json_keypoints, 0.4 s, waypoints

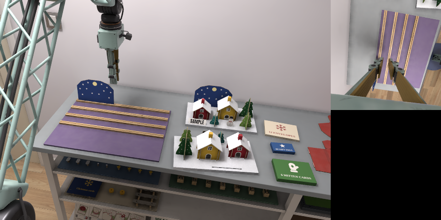R 883 16 198, -1 -1 -100, -100 -4 1, 22. Camera -255 -398 857, 81 12 -57, 18 -98 5
{"arm": {"points": [883.8, 17.5, 318.4, 903.9, 16.8, 198.3, 862.0, 15.0, 198.6]}}

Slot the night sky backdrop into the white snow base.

{"arm": {"points": [917.9, 130.2, 308.7, 939.3, 130.3, 188.7, 896.5, 129.1, 188.7]}}
